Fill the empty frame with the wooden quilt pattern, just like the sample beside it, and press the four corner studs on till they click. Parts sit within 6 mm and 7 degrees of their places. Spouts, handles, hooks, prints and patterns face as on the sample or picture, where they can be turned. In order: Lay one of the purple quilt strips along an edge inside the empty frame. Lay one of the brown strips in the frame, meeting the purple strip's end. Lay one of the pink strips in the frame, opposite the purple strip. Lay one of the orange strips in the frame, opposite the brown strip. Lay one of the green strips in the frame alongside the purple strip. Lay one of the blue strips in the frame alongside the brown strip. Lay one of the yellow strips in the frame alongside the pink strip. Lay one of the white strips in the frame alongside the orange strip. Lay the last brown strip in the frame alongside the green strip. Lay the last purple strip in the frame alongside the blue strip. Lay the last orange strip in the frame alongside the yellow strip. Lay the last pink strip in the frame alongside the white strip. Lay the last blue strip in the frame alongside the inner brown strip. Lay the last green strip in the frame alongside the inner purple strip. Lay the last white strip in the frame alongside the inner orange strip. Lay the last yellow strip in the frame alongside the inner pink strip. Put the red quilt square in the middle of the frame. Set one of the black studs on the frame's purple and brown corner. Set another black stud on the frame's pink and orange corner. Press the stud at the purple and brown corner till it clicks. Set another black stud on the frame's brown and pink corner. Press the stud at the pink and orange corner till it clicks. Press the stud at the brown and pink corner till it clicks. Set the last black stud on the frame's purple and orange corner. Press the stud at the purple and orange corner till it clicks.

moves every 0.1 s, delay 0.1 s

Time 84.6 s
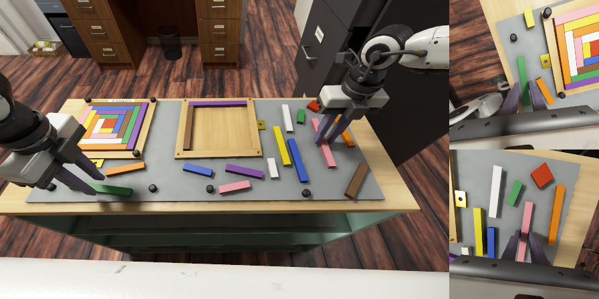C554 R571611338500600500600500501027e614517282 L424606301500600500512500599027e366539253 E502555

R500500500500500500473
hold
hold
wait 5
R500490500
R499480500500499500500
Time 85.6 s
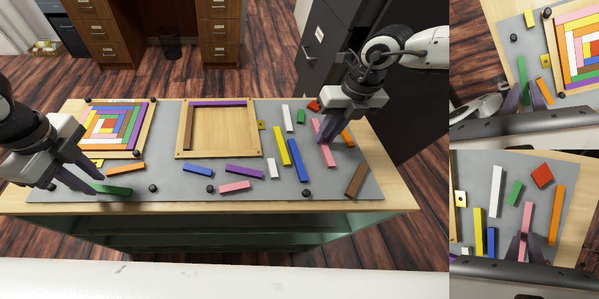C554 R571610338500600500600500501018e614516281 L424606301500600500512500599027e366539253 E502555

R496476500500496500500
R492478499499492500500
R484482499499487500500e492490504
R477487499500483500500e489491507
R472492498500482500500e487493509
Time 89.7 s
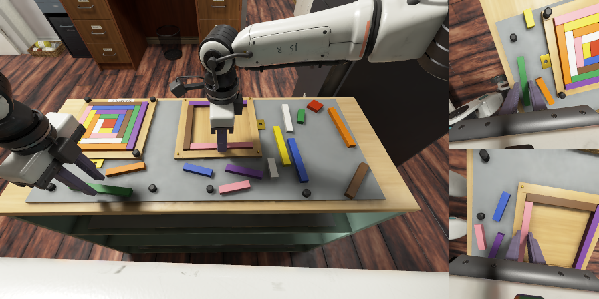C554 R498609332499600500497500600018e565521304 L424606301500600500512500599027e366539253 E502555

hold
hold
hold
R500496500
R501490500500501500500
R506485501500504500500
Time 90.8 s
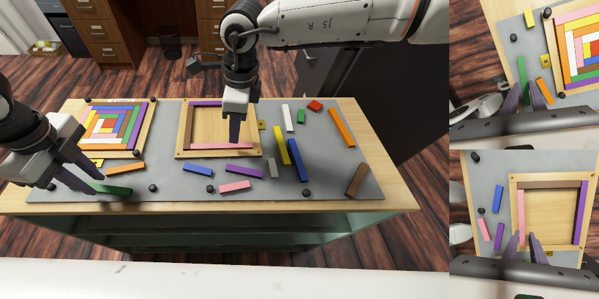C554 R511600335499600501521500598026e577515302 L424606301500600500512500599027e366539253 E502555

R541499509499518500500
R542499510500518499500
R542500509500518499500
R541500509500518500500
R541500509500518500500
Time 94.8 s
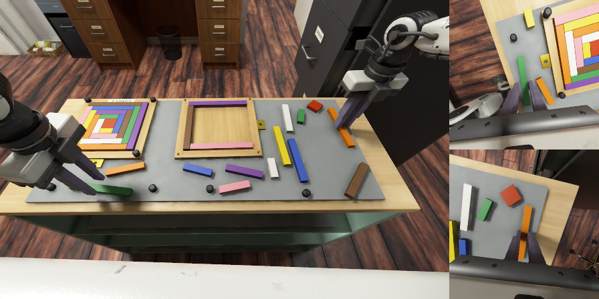C554 R590610353500600500600500508018e612521284 L424606301500600500512500599027e366539253 E502555

R499480500
R493476500
R485478500
R473482502
R463487502
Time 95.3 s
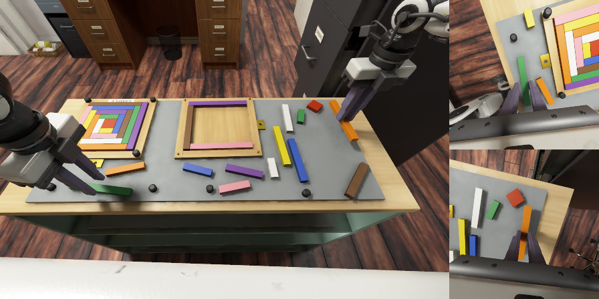C554 R585600353500600500600500507018e610516285 L424606301500600500512500599027e366539253 E502555

R454492502500501500500
R448496502
R445499502500501501500e472494517
R445500502
R446499502500501500500
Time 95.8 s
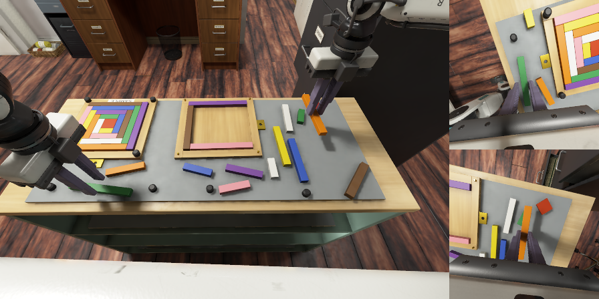C554 R558597354500600500600500506018e597513293 L424606301500600500512500599027e366539253 E502555

R446500502500501500500
R445502502
R446503502500501501500
R452506502
R458510502501501500500
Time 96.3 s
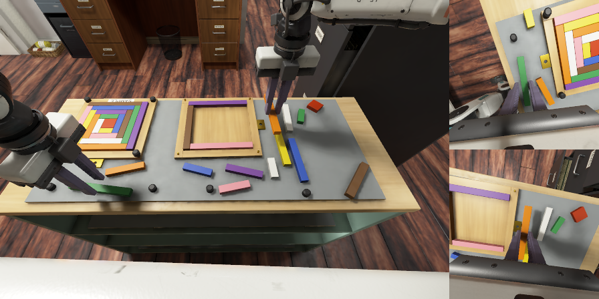C554 R529598355500600499600500504018e576515302 L424606301500600500512500599027e366539253 E502555

R469513502501501500500
R480514501
R491510501
hold
hold
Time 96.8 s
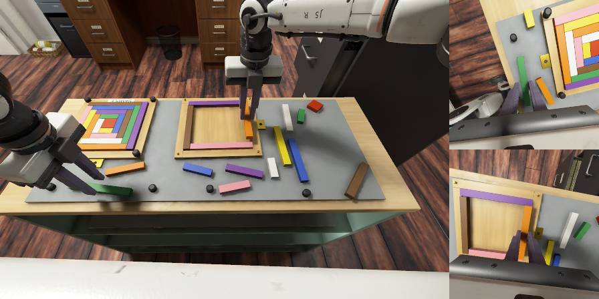C554 R517604355500600500600500503018e568519304 L424606301500600500512500599027e366539253 E502555

hold
R500502500502500500500 L500506500500501500500
R499505500503500500500 L500511500
R500504498 L500511500
R501502496501501500500 L500509500
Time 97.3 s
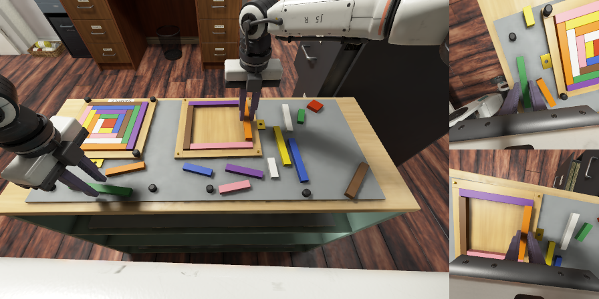C554 R517605355500600503600500503018e569518303 L424609301500600500513500599027e366539253 E502555

R501500497
hold
R500502500498500500500
R501504500496500500500 L500500500
R501508501
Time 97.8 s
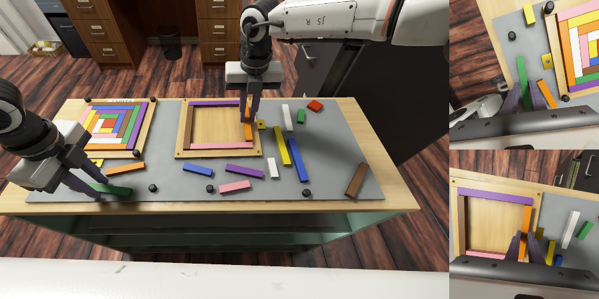C554 R517606354500600501600500502018e569519304 L424610301500600500513500599027e366540253 E502555

R502509501
R502506501 L500500500
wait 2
R501501500500500500510 L500500500500500500473
R501501500500500500508
hold
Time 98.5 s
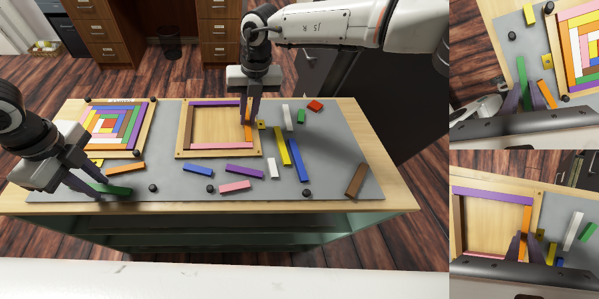C554 R517609355500600500600500503018e569521304 L424610301500600500513500599027e366540253 E502555

hold
hold
hold
hold
hold
hold
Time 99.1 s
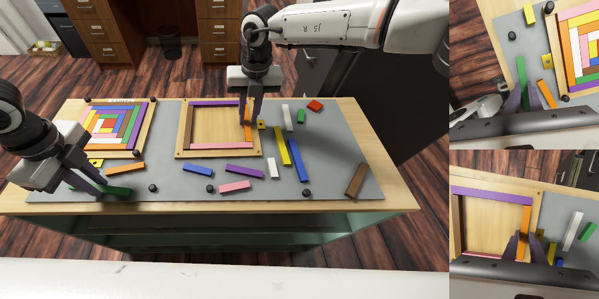C554 R518609355500600500600500503026e569521304 L424610301500600500513500599018e366540253 E502555

R500495500 L500490500
R500490500 L501480501
R503486497 L505477505501500500500e502492508
R506485494 L511478511e505495517
R510487490e513485495 L519482519502499500500e510502528
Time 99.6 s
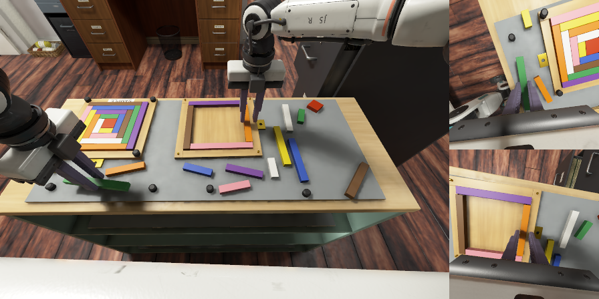C554 R519603354500600500600500503026e572517303 L426601303500600501513499599018e367537256 E502555

R514492486 L527488527504497500500
R518495483500499500500 L535492533505497500500
R521497481 L539495537505498500500
R522499480499499500500 L540498539505498500500
R521500479 L540500539505498500500
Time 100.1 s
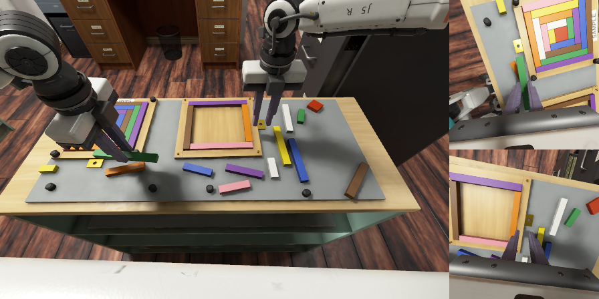C554 R529601344500600500600500504026e584511298 L444597321500600508508492599018e379541279 E502555

R521500479 L540500539505498499500
R521500479 L540500540505497499500
R521500479500499500500 L540500540505497499500e538499530
R521500480 L540500539505498500500e539497527
R521501480 L540500539505498500500e540496524
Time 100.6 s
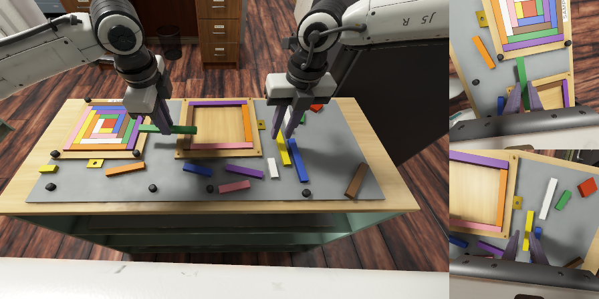C554 R540601333500600501600500505026e598509291 L466597342500599516504484599018e401542298 E502555

R521502480 L540500540506498499500e542499521
R519504481499499499500 L539501540506498499500e541498517
R516505484 L539502539505498499500e543499514
R512508489 L535506536505498499500e541500511
R508509493 L530510531505498499500
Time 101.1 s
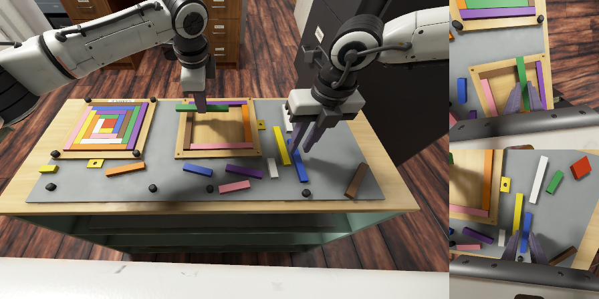C554 R549603324500600500600500506026e607509285 L487598363499597523499477597018e425541307 E502555

R503506496 L522512524505498499500
L514513516504498499500
L506509508
R500500500
hold
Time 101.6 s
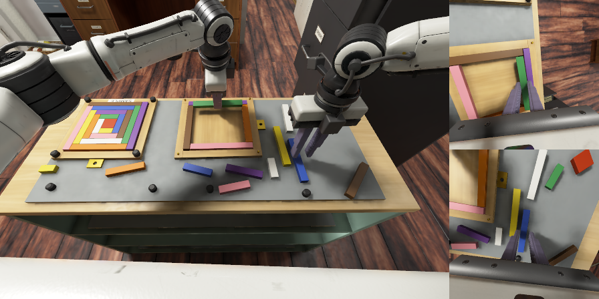C554 R550605323500600500600500506026e608509284 L495603370500596528497472596018e433543308 E502555

hold
hold
L499504500500500502500
L498507500500500504500
L501506501
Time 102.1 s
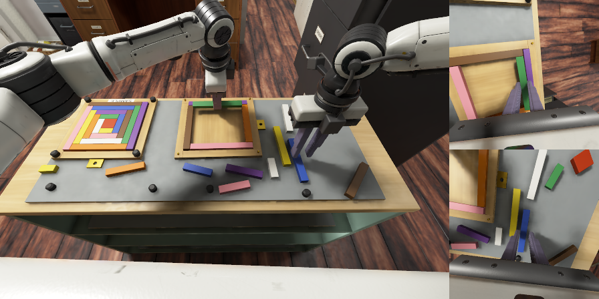C554 R550605323500600500600500506026e608509284 L494605370497596528497472596018e435543308 E502555

L503502501
L502502501500500498500
L500504501500500497500
L499507500
L499509500
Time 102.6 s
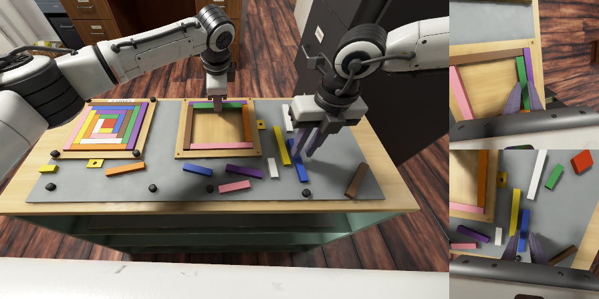C554 R550605323500600500600500506026e608509284 L495607371499596528497472596018e434544308 E502555

L500507500
hold
hold
L500501500500500499510
L500501500500500499508
hold
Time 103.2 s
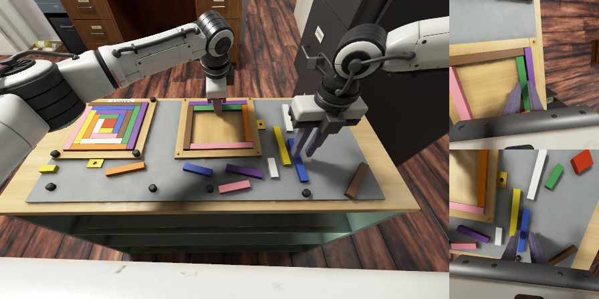C554 R550605323500600500600500506026e608509284 L494608371499596528497472596020e434546308 E502555

hold
L500499502
L500499506
L500499507
hold
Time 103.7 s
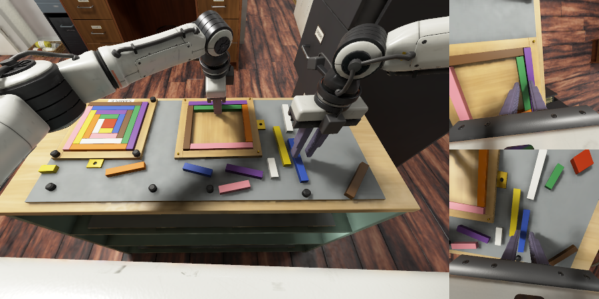C554 R550605323500600500600500506026e608509284 L494609372500596528497472596026e435545308 E502555

hold
hold
R500498499 L500499499
R500495497 L500499497
R500495495 L500497498
R500497493 L499494498
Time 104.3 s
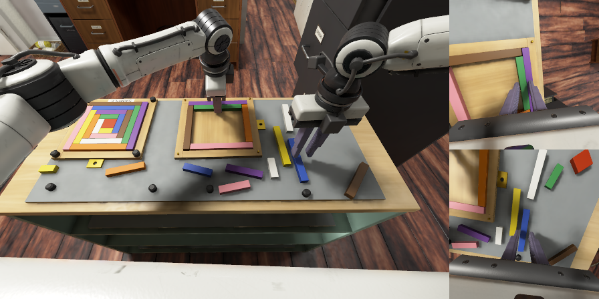C554 R550604322500600500600500506026e609509283 L494608372500596528497472596026e435545308 E502555

R500498492 L495488495499500500500
R500499490 L489484490498499500500
R500500490 L481485482497498500500
R500501490 L474489475496497499500
R500502491 L467493469495496499500
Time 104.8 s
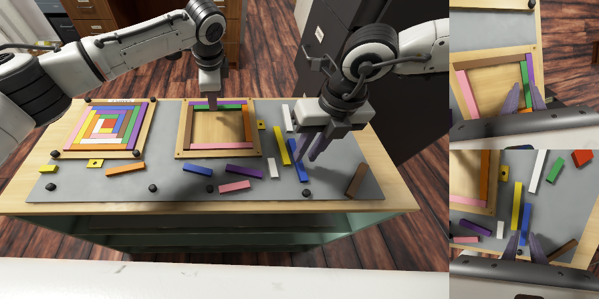C554 R550603317500600500600500506026e611508281 L488601366500597525495475597026e424543307 E502555

R500503492 L462497465494496499500e457499488
R500504495 L461500463494497499500
R500504496 L461501462494497500500
R500503498 L462501462494496500500
L462500463494496500500
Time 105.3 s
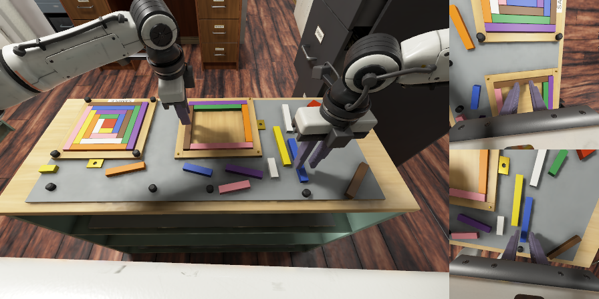C554 R550605314500600500600500506026e612509281 L468600347500599517488483598026e401544298 E502555

L461501463494496500500
L461501462494496500500
L461502462494496500500
L462503463494496500500
L465506467494497500500
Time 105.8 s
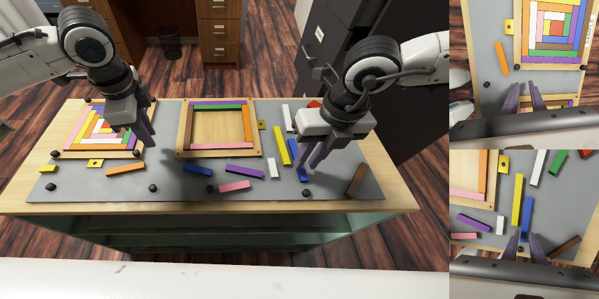C554 R550605314500600500600500506026e611509281 L447600327500600508480492598026e382544282 E502555

L470508471495497500500
L478510479495497500500
L486511486496498500500
L494508494498499500500
L498503498
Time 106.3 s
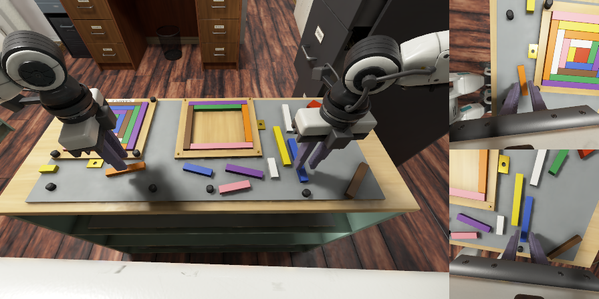C554 R550605314500600500600500506026e611509281 L435605315500600500476500597026e374544271 E502555

hold
hold
R500507500
R500514499500499500500
R500514499
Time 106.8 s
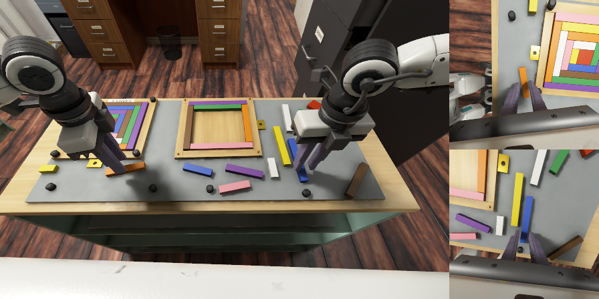C554 R550608314500600500600500507026e611510282 L435605314500600500475500597026e374544271 E502555

R500510500
hold
hold
hold
R500500499500500500474
hold
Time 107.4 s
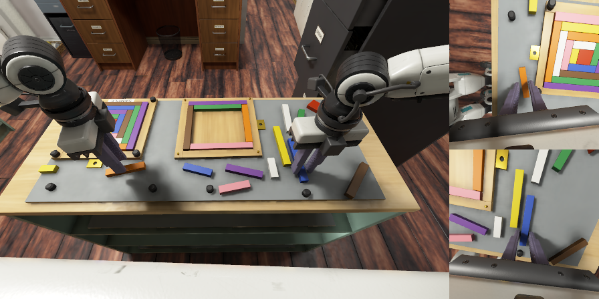C554 R550610314500600500600500507026e611511283 L435605315500600500475500597026e374544271 E502555

hold
hold
hold
hold
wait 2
R500490500
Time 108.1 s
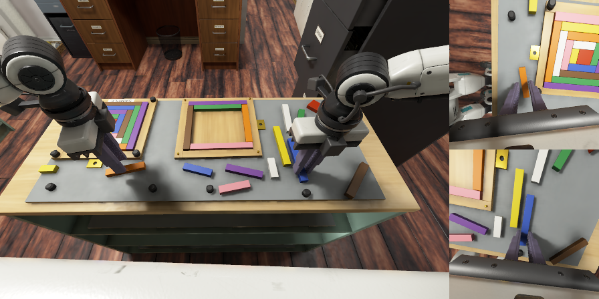C554 R550610314500600500600500507018e611511283 L435605315500600500475500597026e374544271 E502555

R499480501500500501500
R493476503
R486478506500501502500
R474482511500501504500
R464487515499500505500
